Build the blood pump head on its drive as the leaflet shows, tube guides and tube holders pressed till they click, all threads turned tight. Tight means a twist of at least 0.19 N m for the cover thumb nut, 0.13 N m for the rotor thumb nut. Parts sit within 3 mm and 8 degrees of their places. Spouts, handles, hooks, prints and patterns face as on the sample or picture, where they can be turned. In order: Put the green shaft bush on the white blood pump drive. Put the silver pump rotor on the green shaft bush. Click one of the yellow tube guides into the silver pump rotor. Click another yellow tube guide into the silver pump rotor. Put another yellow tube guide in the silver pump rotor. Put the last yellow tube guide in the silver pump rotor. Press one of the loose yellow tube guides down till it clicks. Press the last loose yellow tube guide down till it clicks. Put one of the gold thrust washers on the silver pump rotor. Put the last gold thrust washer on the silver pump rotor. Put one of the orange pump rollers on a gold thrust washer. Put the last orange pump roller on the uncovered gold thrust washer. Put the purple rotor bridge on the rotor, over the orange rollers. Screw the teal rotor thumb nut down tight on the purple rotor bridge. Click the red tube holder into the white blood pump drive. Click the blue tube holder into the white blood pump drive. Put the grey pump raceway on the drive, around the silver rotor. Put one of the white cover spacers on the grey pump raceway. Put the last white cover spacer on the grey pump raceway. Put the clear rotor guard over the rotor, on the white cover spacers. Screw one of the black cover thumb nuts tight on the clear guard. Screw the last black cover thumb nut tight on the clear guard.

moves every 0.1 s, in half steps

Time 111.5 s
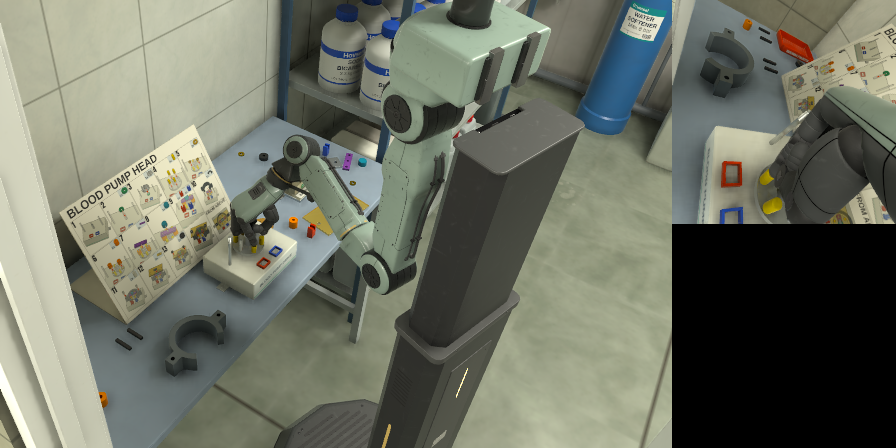C543 R476784539498600500411498454000t527552597i524553648m508553590r487548580e552752494

Ri499507502
R507540501
R504518501i499508503
R500496503i499505502
R499482504i499507502
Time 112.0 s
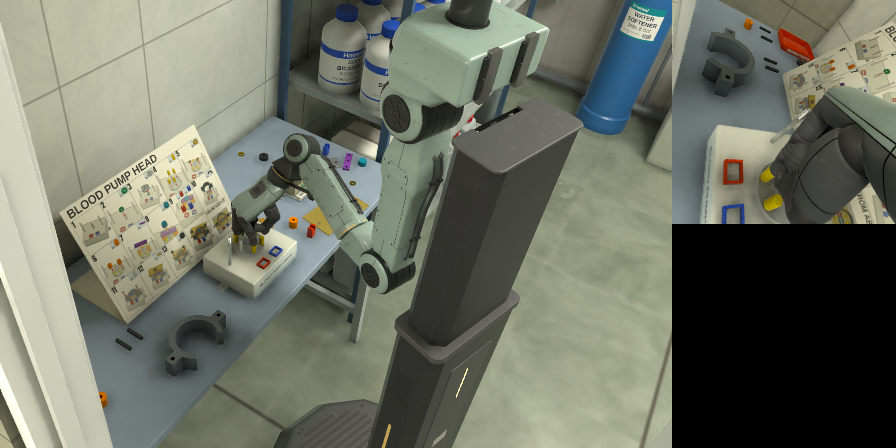C543 R476783539500600500411500454000t527552597i523558649m508553590r487548580e552753494

R503472505
R515478520i500499500
R522492533i500496499
R517508532
R511516522
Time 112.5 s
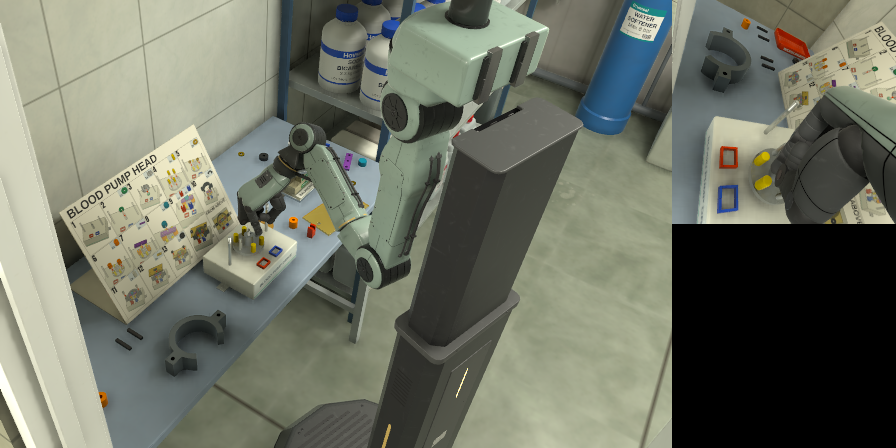C543 R480780545499600500411499454000t527553596i523559649m508553590r487548580e550752497

R505512509i500499500
hold
hold
hold
R498508499
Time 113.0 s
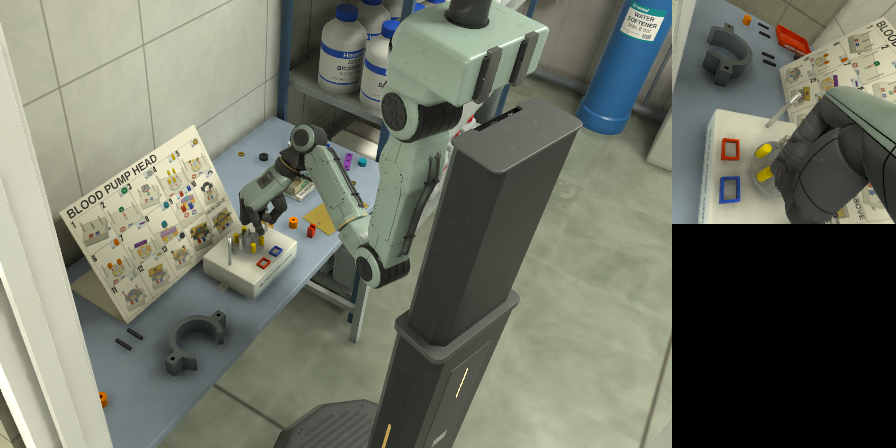C543 R480781546500600500411500454000t527553596i523558649m508553590r487548580e550752497

R500516497
R501516498
R503516500i500499500
R504524501
R504532501i500501500
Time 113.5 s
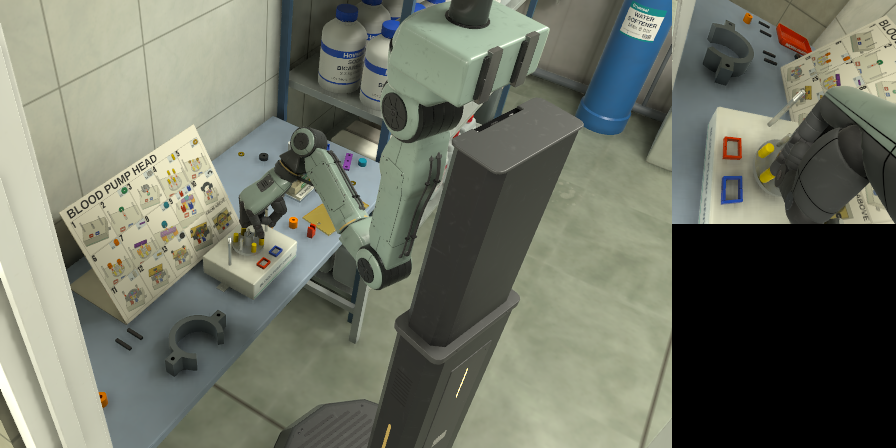C543 R480784546499600500411499454000t527553596i523557649m508553590r487548580e550752496

R506538499
R507542498i500502501
R508542499i500501501
hold
Ri499503501
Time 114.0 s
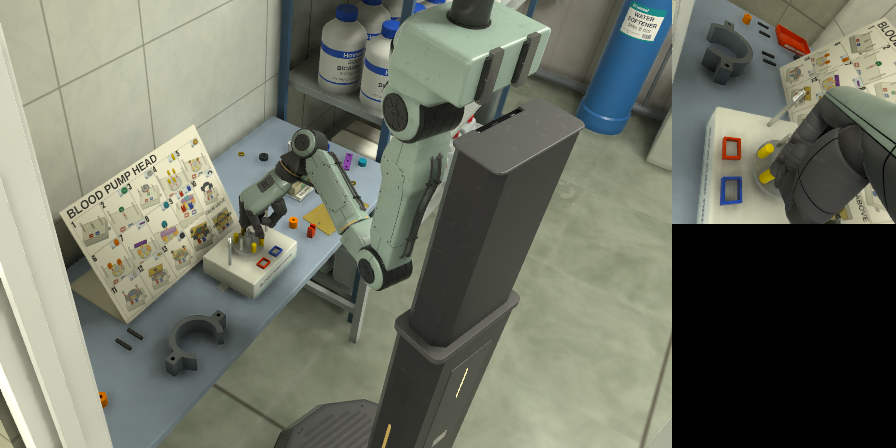C543 R480784546497600501411498454000t527552597i523555648m508553590r487548580e550752496

hold
R510540500
R506520502i499505502
R503498503
R500484503
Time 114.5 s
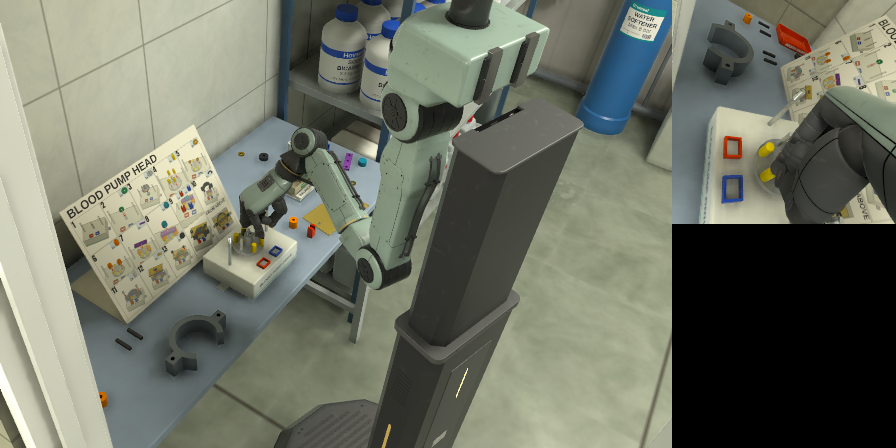C543 R481783546499600500411499454000t527553596i523558649m508553590r487548580e550753496

R500474500
R501470498i500501500
R501474498i500499500
R500486500
hold
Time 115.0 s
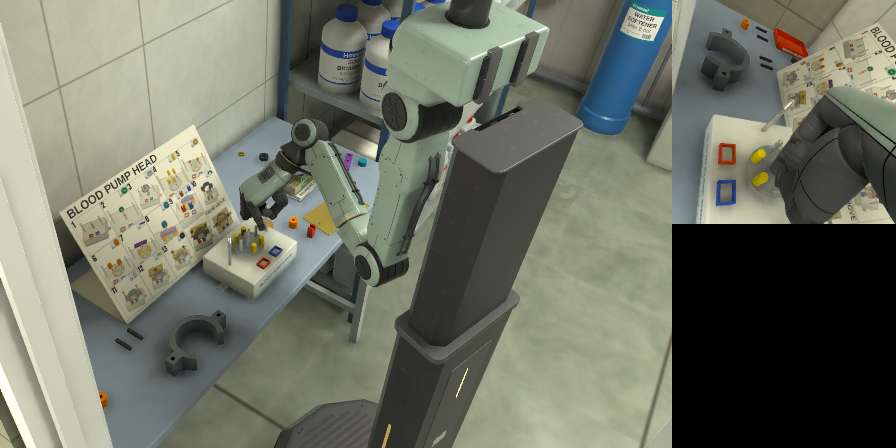C543 R481777546500600500411500454000t527553596i523558649m508553590r487548580e549752498

hold
R500500500t500500502i500504501
Rt499499518i498520504
Rt496480544i496544505
Rt493447548i497551501
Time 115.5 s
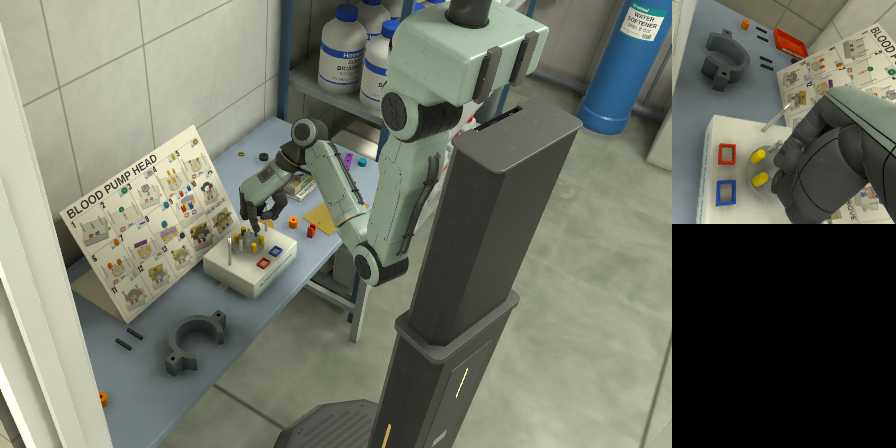C543 R481777546500600500411500454000t526550618i521580653m508553590r487548580e549752498

Rt494441531i499546495
Rt497456508
Rt499480498
Rt500492498
hold
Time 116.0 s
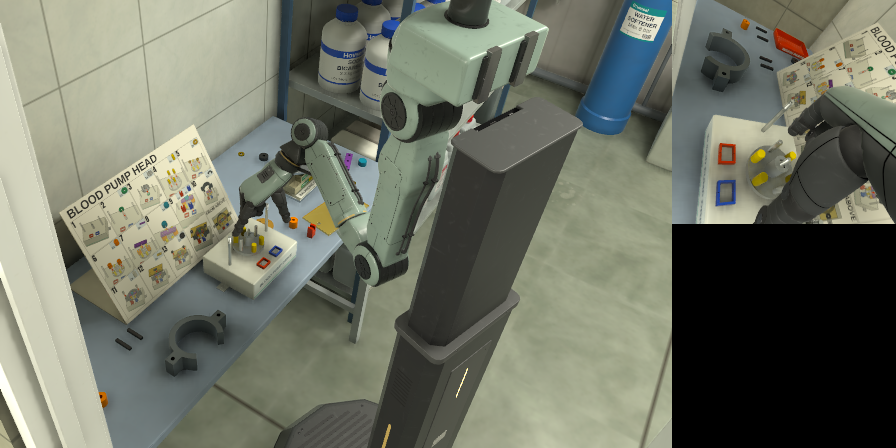C543 R481777546500600500411500454081t520488648i520624649m508553590r487548580e549752498

R500490503500504500500t500504501i500496501
R503472505500512500500t500509501i500492501
R508460512500522500500t500511501i500490501
R513462519500530500500t499510500i499493499
R517468524500534500500t499510500
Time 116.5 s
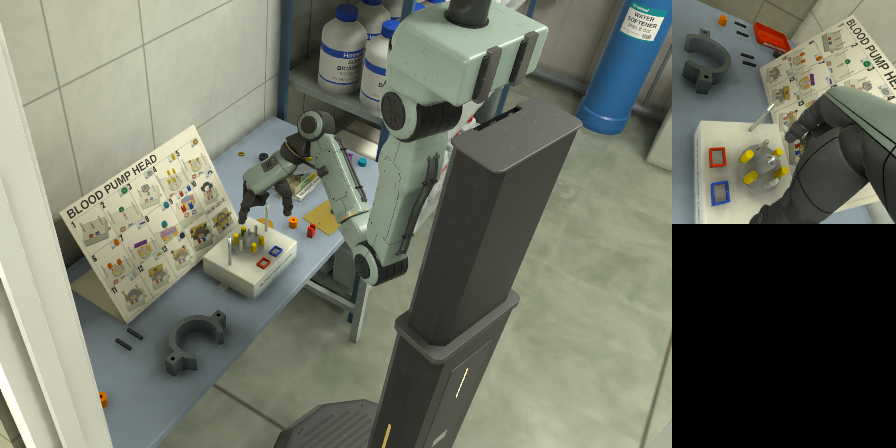C543 R482770549500600500405500468064t520499649i520611651m508553590r487548580e549752498

R521474528500534500500t500510500i500495499
R523478529500534500500t500509499i500493500
R523482532500536500500t500510493i500490496
R523486535500536500500t501510486i500489490
R525488533500534500500t502509484i502490485
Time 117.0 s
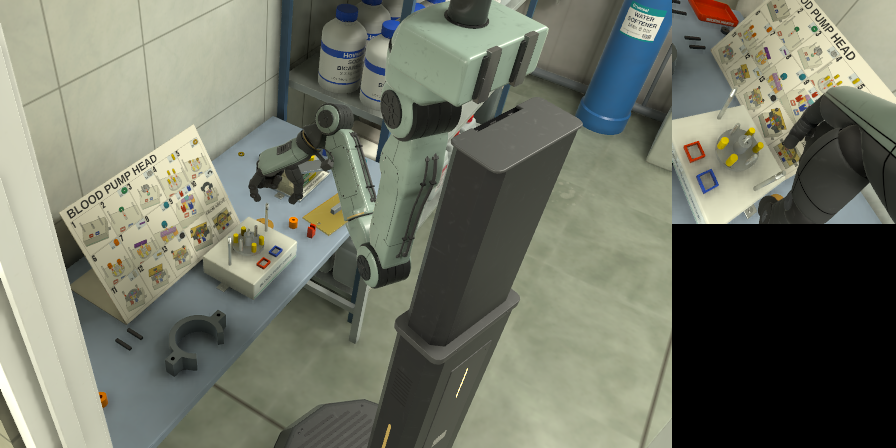C543 R488763557499600499400499502040t520516642i519597645m508553590r487548580e550752496

R525490533502534501500t502506488i503491485
R523492535503536500500t501506493i502492491
R525494536501536498500t500508496i501491496
R526494534500534500500t500505498i500497499
R526496534500534500500t500506500i500497500
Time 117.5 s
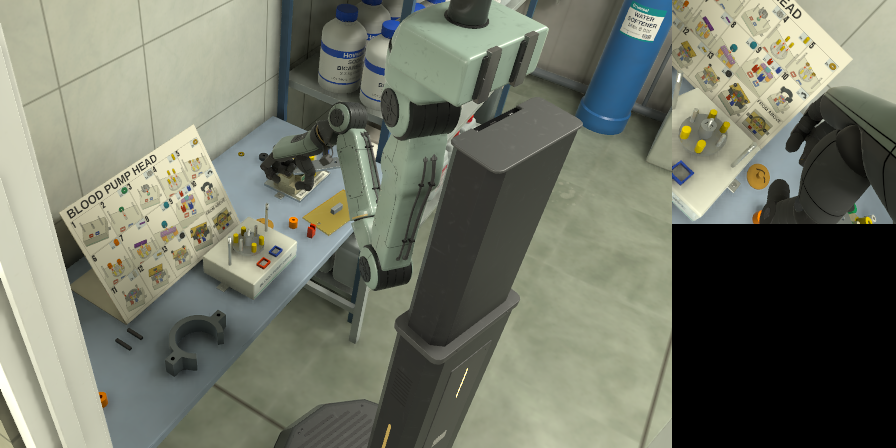C543 R496761567498600500407498536022t522527629i522584631m508553590r487548580e551752494

R525498536501534498500t500496502i500498500
R523498535501536498500t500500499i501493498m500500498r500500498
R525500533503536500500t500501499i500498500m501500500r500500499
R526500534503534500500t501505499
R525500536500534500500t501502500i500499500
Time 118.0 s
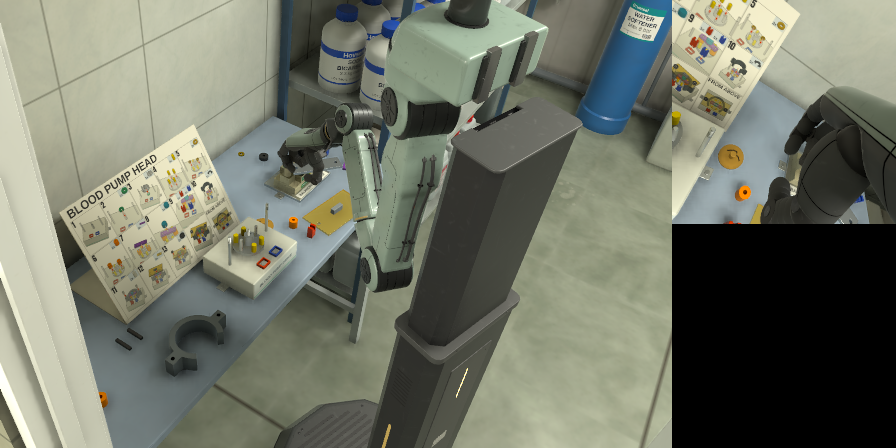C543 R503761577499600501424498565018t522529629i523581630m508553589r487548579e552752493

R525500536500536500500t501504499i501495498m500500497r500501498
R525502536503536500500t500501500i500501500m499500500r500500501
R526504537503534500500
R528504538501534498500
R535506549501528498500
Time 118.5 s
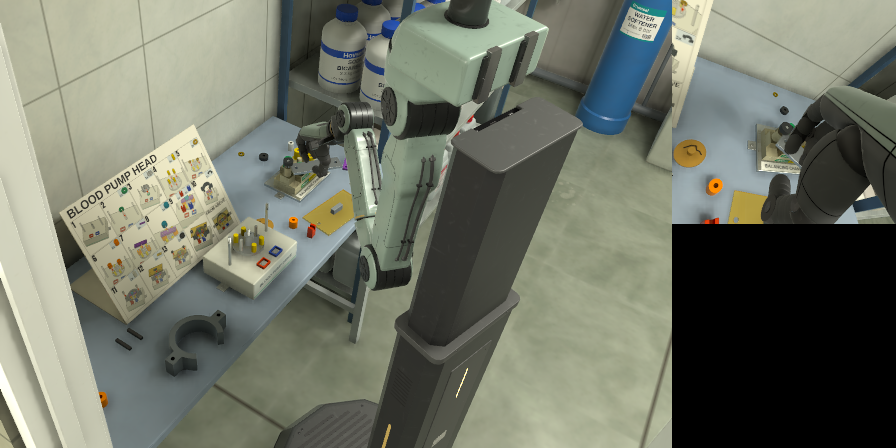C543 R510761588499600502451498587016t523531629i523581630m508553589r487548580e551752495

R545512565501514498500
R553516577500504500500
R558520581
R559524582
R558528581
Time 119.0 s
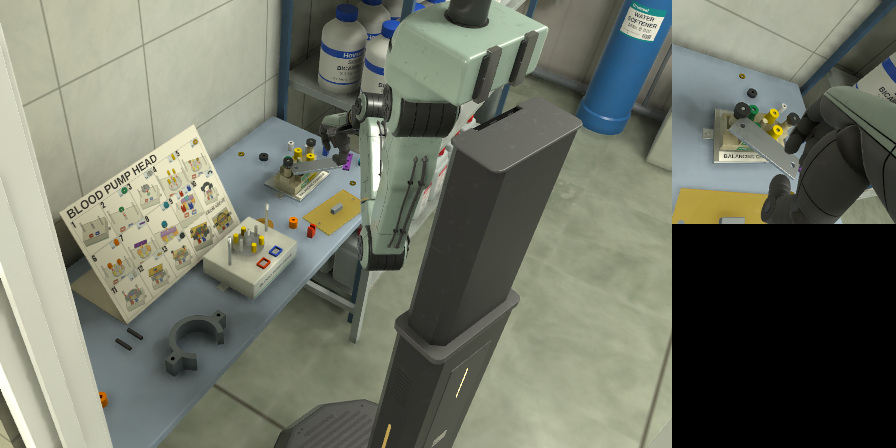C543 R525766609498600501457498590017t523531629i523581630m508553590r487548580e550751508

R557532578
R556538577
R553546574
R548554571
R540562559
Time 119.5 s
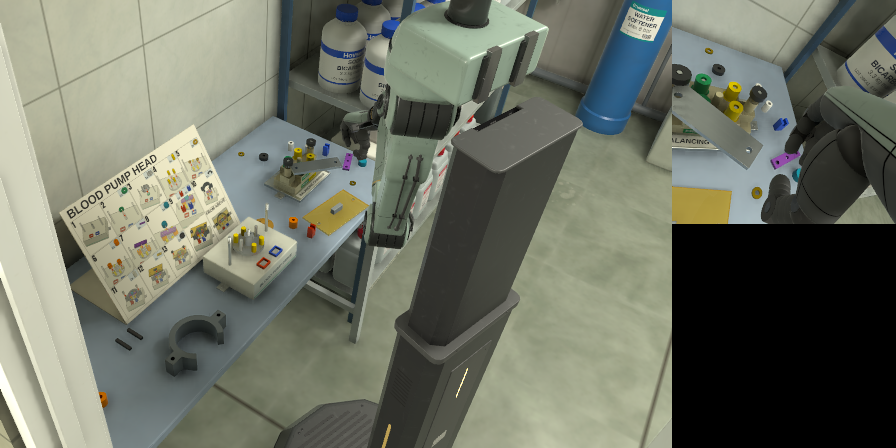C543 R540778630498600501457499590017t523531629i523581630m508553590r487548580e553748523

R527568540
R515578523
R505590507
R498586499
R497568497
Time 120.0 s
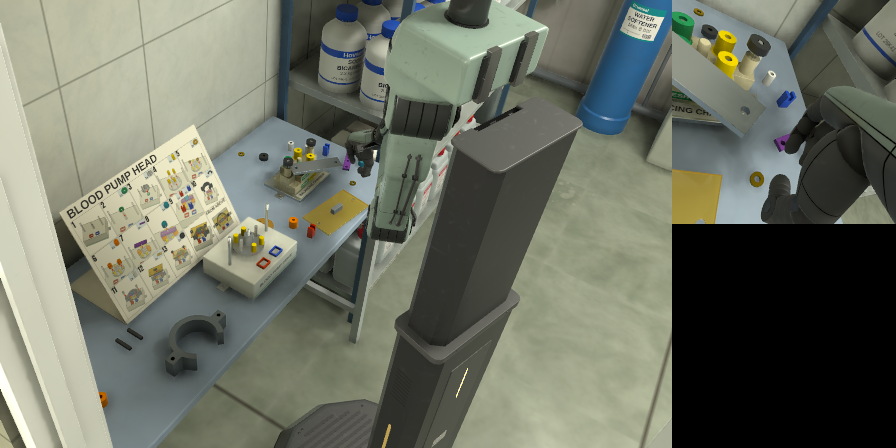C543 R545800637498600501457499590017t522531629i523581630m508553590r487548580e554748525

R497544497
hold
hold
hold
hold
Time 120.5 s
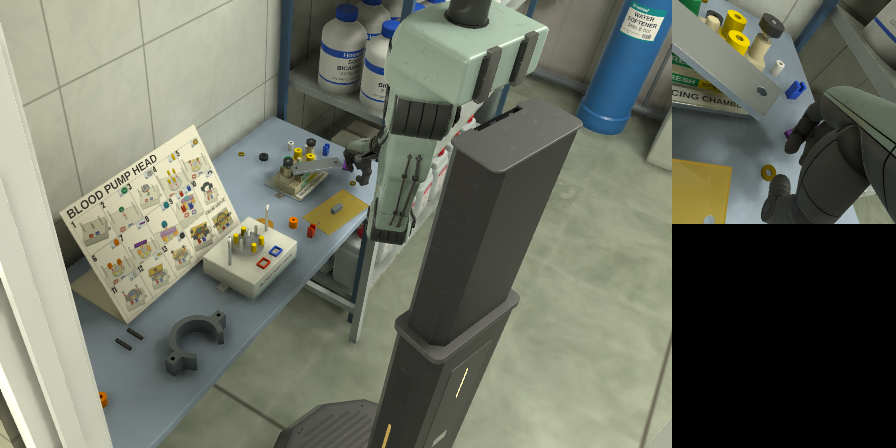C543 R545806636499600502457498590017t522531629i523581630m508553590r487548580e554748525

R494510498
R491520495
R493526496
R496526499
R500522500
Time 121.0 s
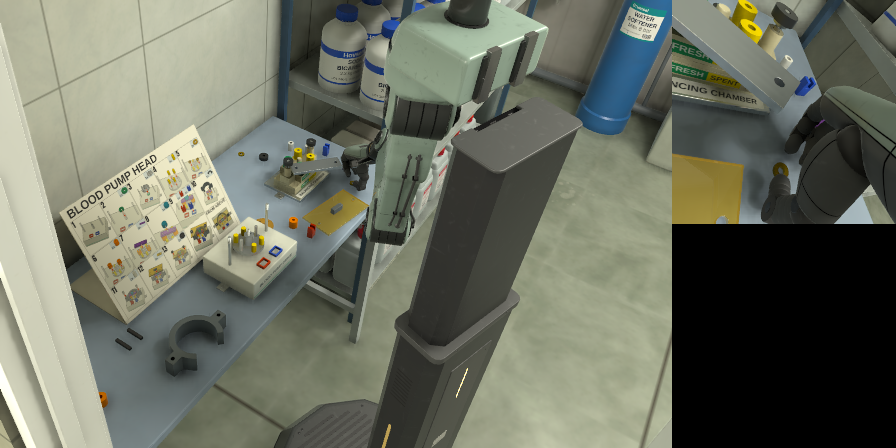C543 R543811636499600501457498590017t522531629i523581630m508553590r487548580e554748524

R500516500
R500508500
R500502500
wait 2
Rt500503500i500497500
R500504500t500505500i501495500
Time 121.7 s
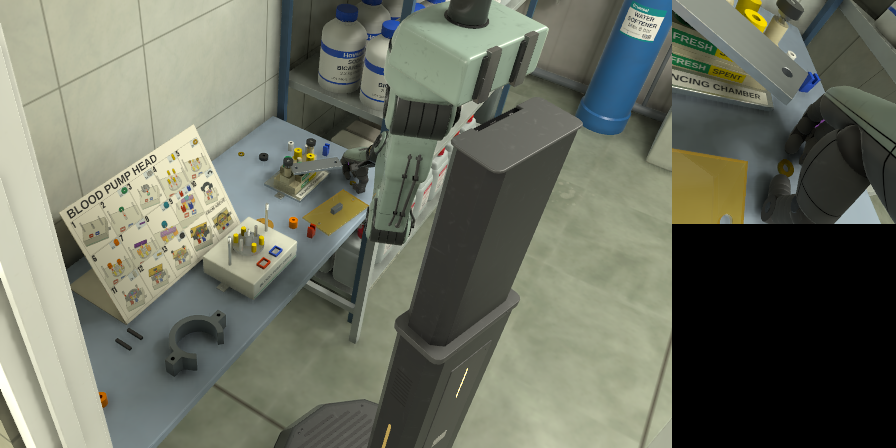C543 R543813636499600502457498590016t522532629i523581630m508553590r487548580e554748524

hold
Ri501496500
Ri500496500
Ri500496501
Rt500502501i500496501
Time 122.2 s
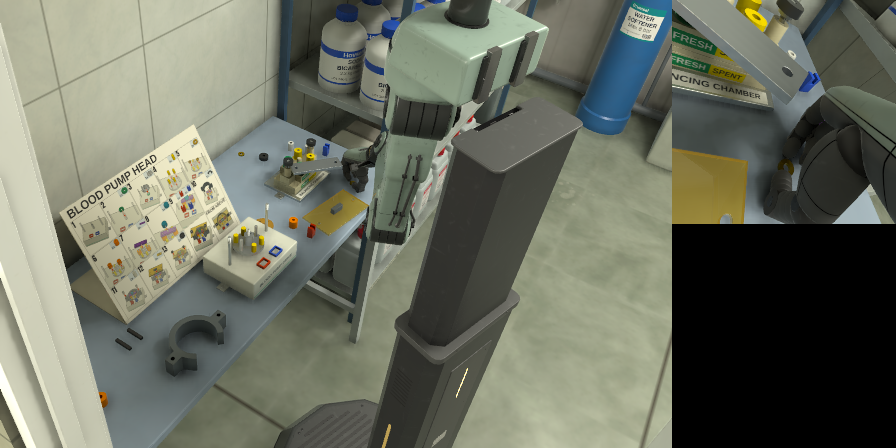C543 R543813636499600502457498590008t522536628i524574630m508553590r487548580e554748524

Rt500503501i500496501
Rt500504500i500495500
R500506497t500499500i499500500
Rt500501499i500498499m500500499r500500499
R501506498t500503498i501496498m500500496r500500496
R501504498t500504498i501495498
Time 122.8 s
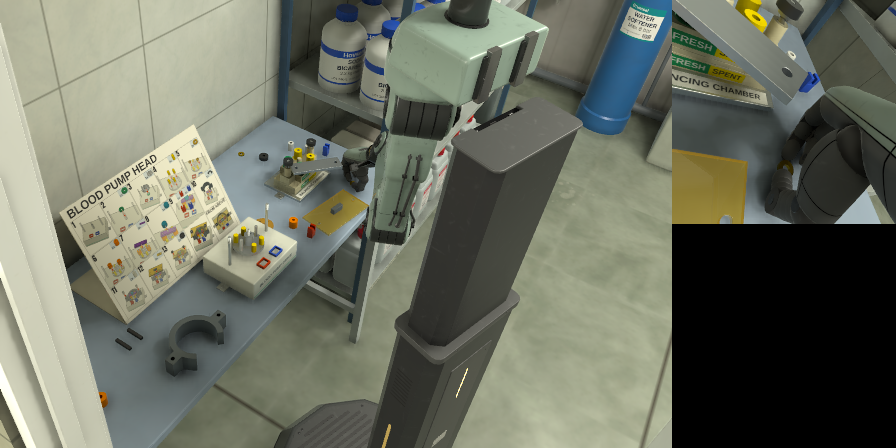C543 R543813636499600502457498590005t522538628i524571630m508553588r487548578e554748524

Rt500505498i501494498m500500496r500500496
Rm500500496r500500497
Rr500500497
Rm500500496r500500497
R498502499m500500496r500501497
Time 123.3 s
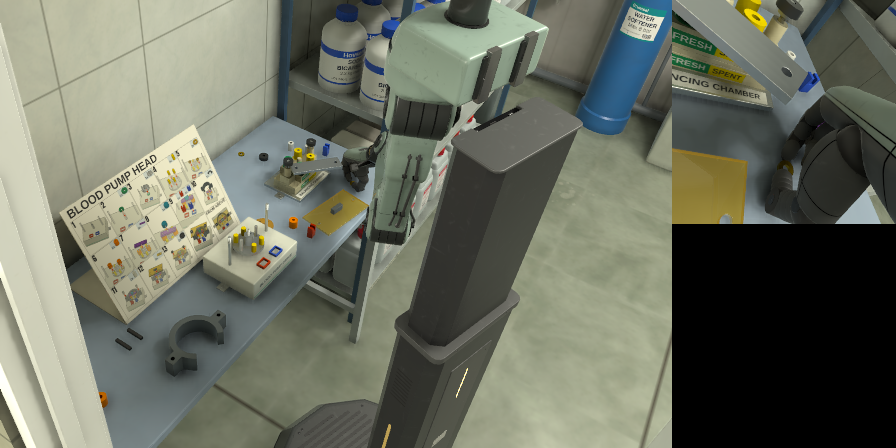C543 R543813636499600502457498590005t522538629i524571630m508553582r487548573e554748524

R498500499
R500492500m500500497r500501497
R500482500m500501497r500501497
R498462499
R498442496500498500500
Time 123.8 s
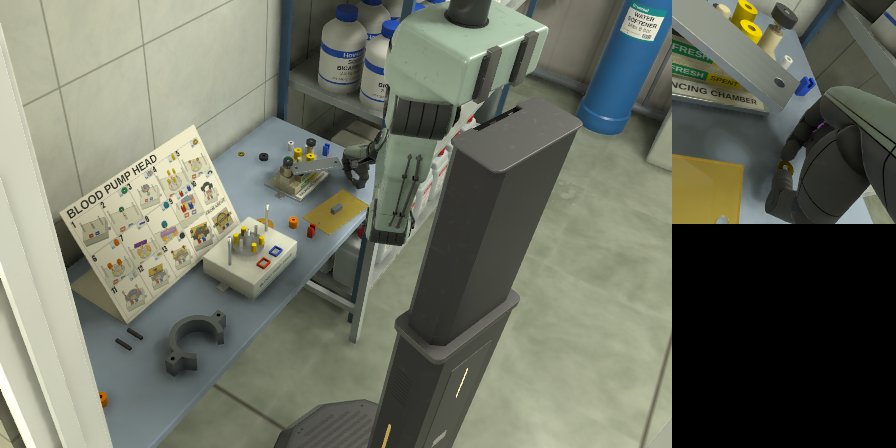C543 R543809635499600502457498590006t522538629i524571631m508554577r487550568e554748524

R492424491500490500500r500502499
R486410483500482500500
R476406473500476500500
R469410462498472499500
R461418450497472500500
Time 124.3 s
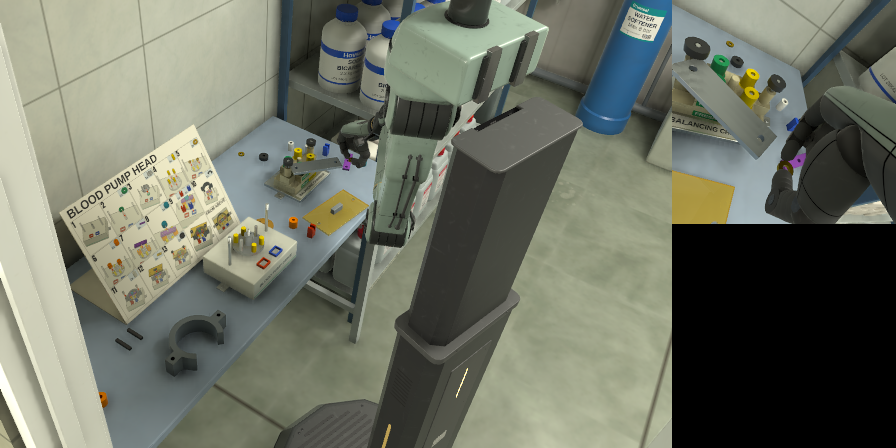C543 R538785629499600503442497581006t522538629i524571631m508554576r487552567e553748523

R452428442497472500500
R447438436497470500500
R443446430499470502500
R439456426499472502500
R437464422497472500500
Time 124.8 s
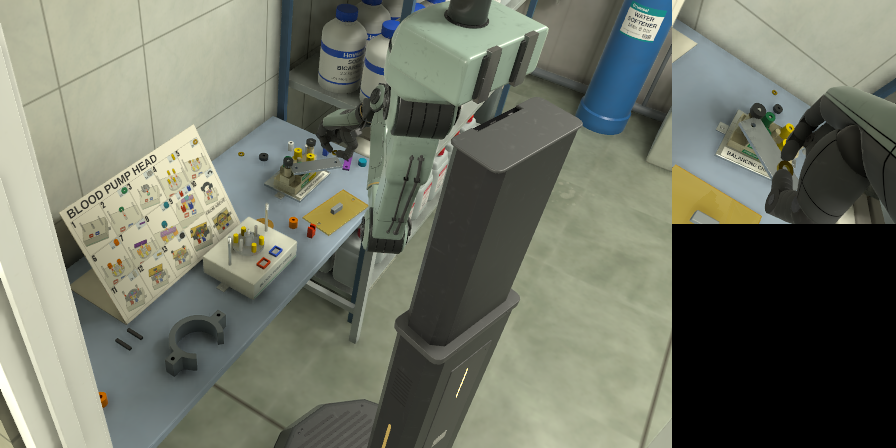C543 R523768611499600503422497563006t522538629i524571631m508554576r487552567e551750518

R435472421497472500500
R434480420496472502500
R432486419496470502500
R432494416499470502500
R434500417499472502500
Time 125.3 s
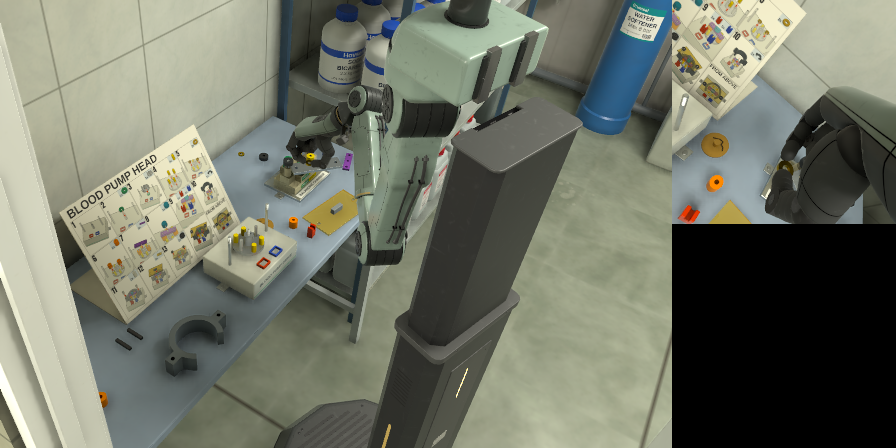C543 R505762589499600502408498540006t522538629i524571631m508554576r487552567e549751509

R434504417497472500500
R432512419497472500500
R432520419499472502500
R434528420497472503500
R437536422497472503500
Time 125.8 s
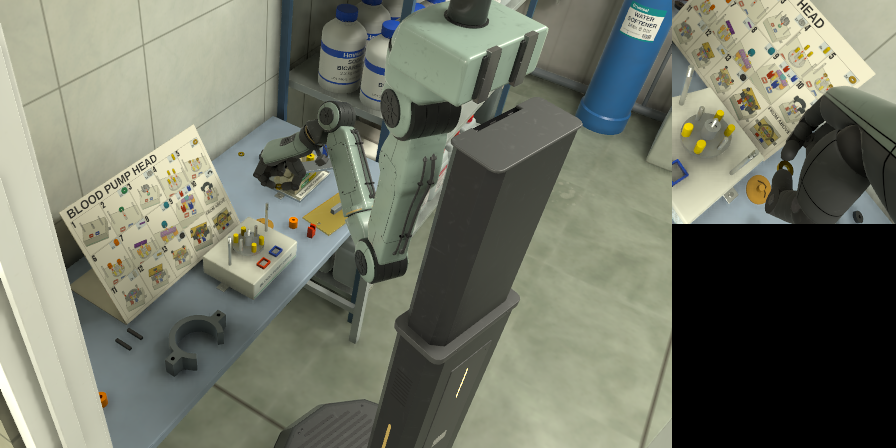C543 R487766566499600501401499514006t522538629i524571631m508554576r487552567e549752499

R443546430499474502500
R453558441499480502500
R467562458499486502500
R482558478
R494540492
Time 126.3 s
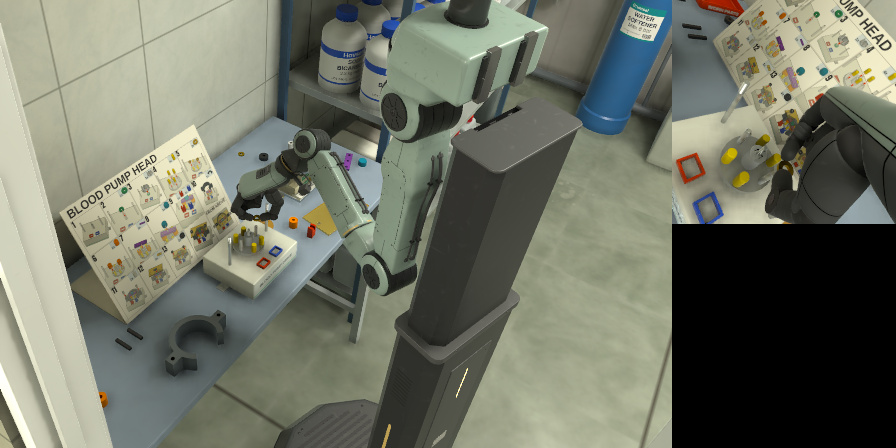C543 R476781552499600500400499498006t522538629i524571631m508554576r487552567e553752492

R500518497
hold
hold
R499502502500492503500
R499504502500486503500
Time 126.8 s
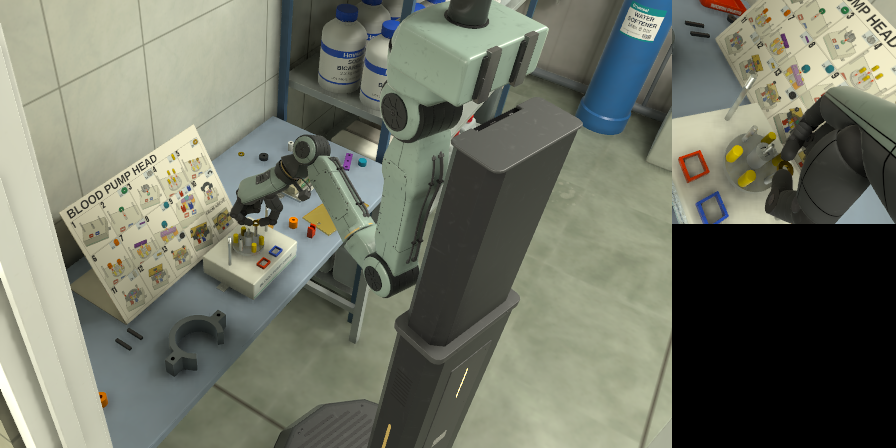C543 R476783552498600500400498496006t522538629i524571631m508554576r487552567e554752491

R502502501499490502500
R500502500
R500506500
R500508500
R500510500
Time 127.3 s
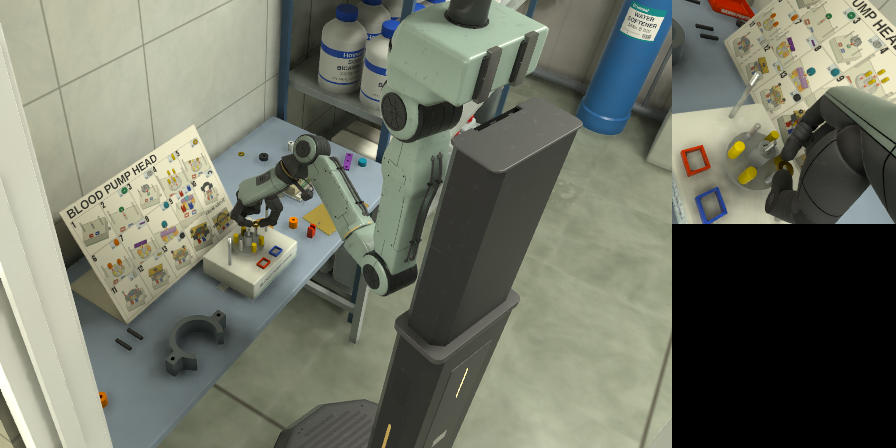C543 R476785552497600499400497491006t522538629i524571631m508554576r487552567e553752492

R500510500
Rt502505498
hold
hold
R501504498
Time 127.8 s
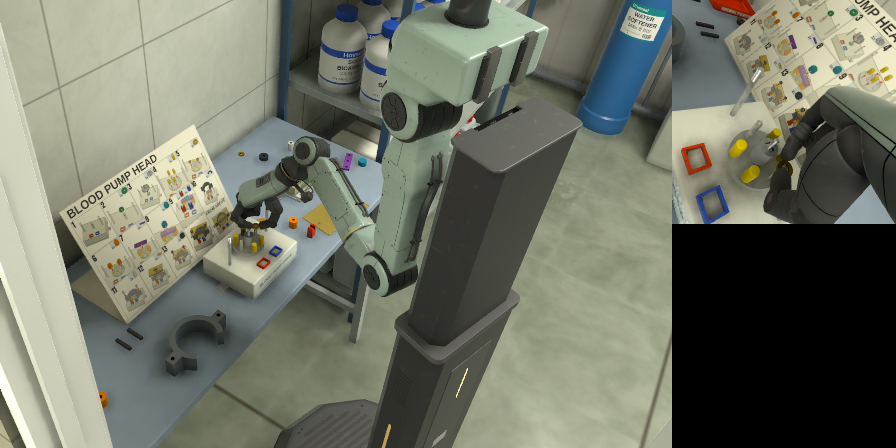C543 R476786552497600499400497491006t524537629i524570631m508554576r487552567e553752491

R500506500
R500508500
R500508500
R500506500
hold
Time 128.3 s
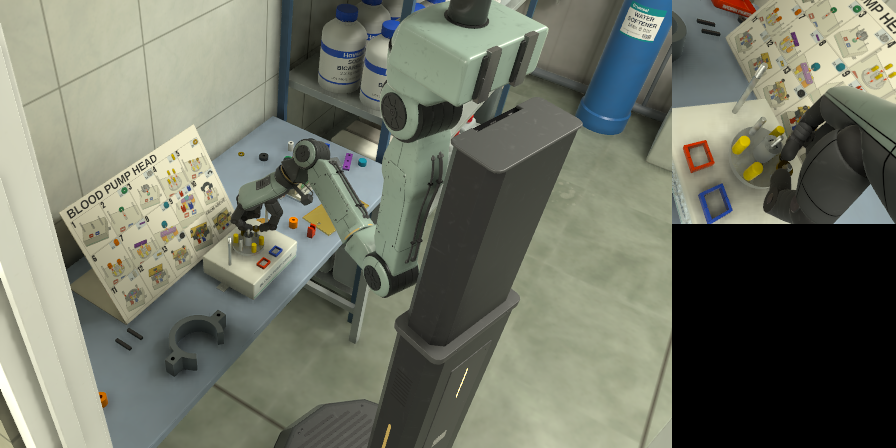C543 R476788552497600499400497491006t524537629i524570631m508554576r487552567e554752491

hold
Rt500504499i501496498
R500502500t500501499i500499499
Rt500499500i500501500
R500498500
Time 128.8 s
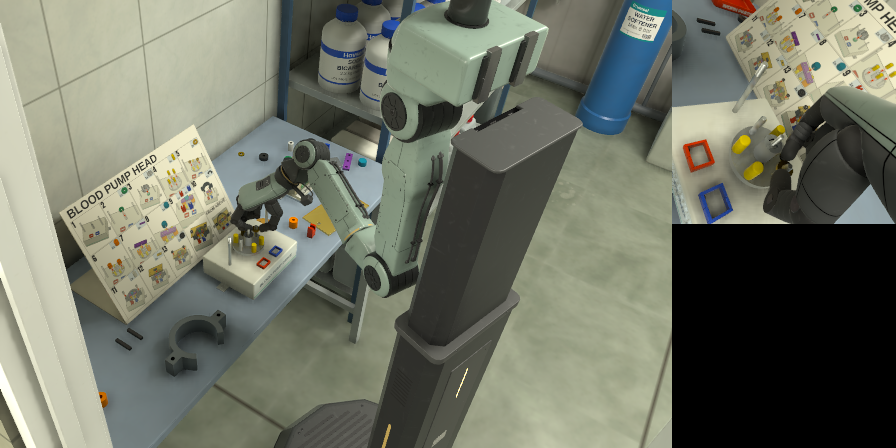C543 R476788552497600499400497491006t524537629i524571631m508554576r487552567e554752491

Rt500499500i500502500
R500498500t499497500i499506500m500499505r500498504
R500498500t499493501i499509500m500498508r500497507
R500494500t499495500m500498509r500497508
R500476500t500499500m500500507r500499507
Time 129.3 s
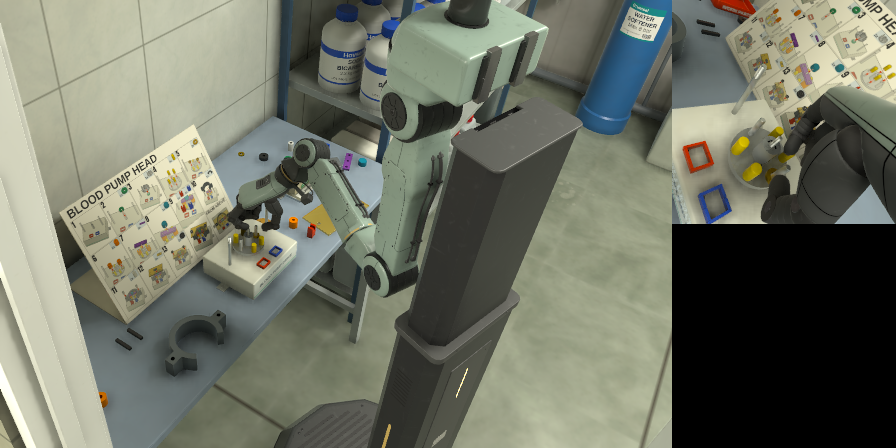C543 R476787552497600499400497491016t523531629i523580631m508551585r487549575e554752491

R499456502500504500500m500501505r500500505
R498436512500514500500t500501500r500500503
R498426524500522500500
R494438545500526500500m500500501r500500501
R492462563498528499500
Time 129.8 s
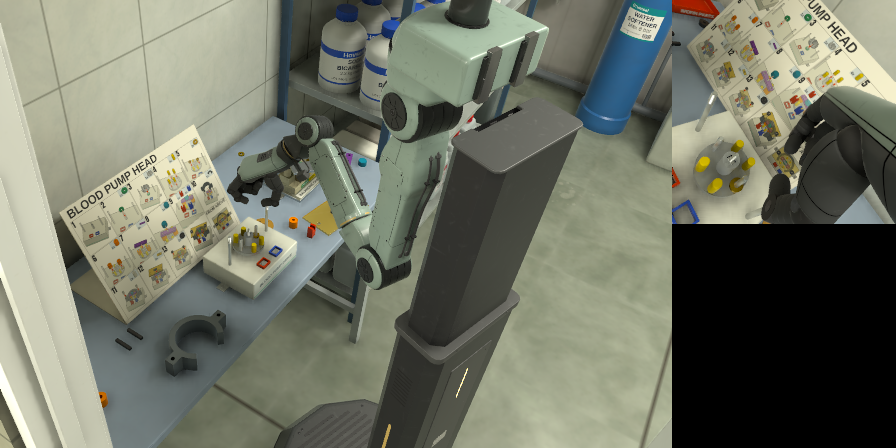C543 R475770560497600500400497509015t523532629i523580631m508552589r487549579e550752496

R490492582498530499500
R489516592500534500500
R489534589500536500500
R490546585503534500500
R490556582503534500500
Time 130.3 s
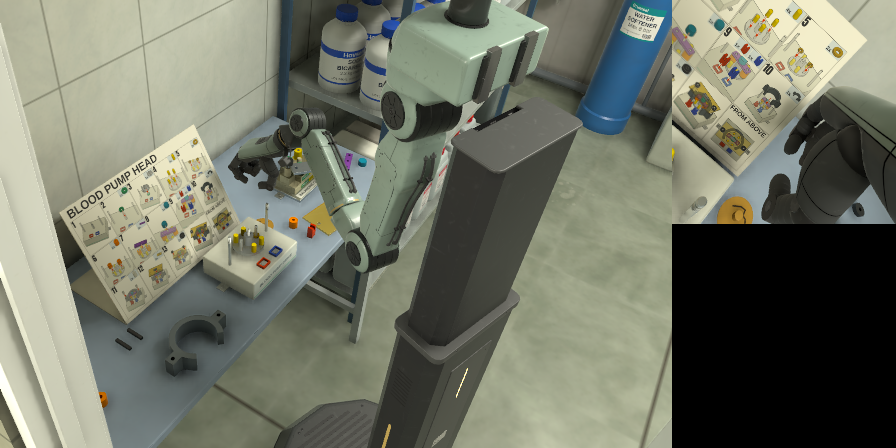C543 R472778584497600499409498540015t523532629i523580631m508552589r487549580e544751507

R491562578503536500500
R490566572503534500500
R490570562503530500500
R494560545503520500500
R498546524503510500500
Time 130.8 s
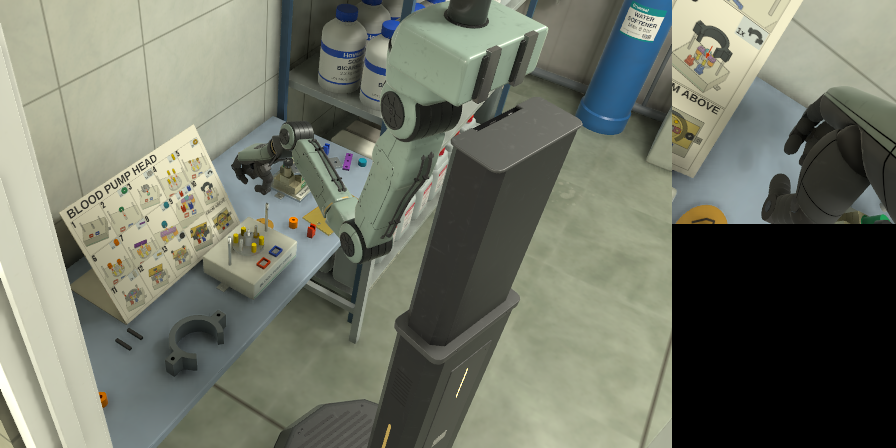C543 R470795601498600500422499563015t523532629i523580631m508552589r487549580e541750512

R500526510
R499510502
hold
hold
B501500500
